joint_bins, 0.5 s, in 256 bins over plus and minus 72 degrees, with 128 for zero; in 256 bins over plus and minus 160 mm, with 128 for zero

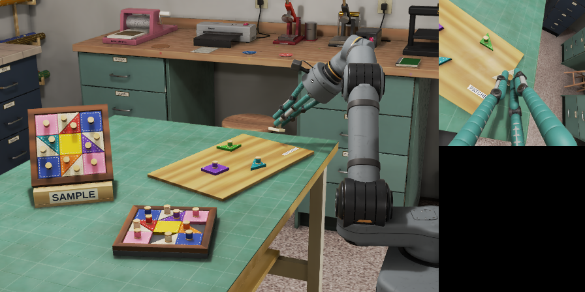R joints -18 93 37 56 17 91 8, 527 -382 79, 71 -3 -71, 62 -45 64, 16. Torso joints 537. Camera 7 1317 641, 36 -87 -34, -93 -38 -2

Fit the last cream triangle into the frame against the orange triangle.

87 157 107 165 140 105 123 1 128
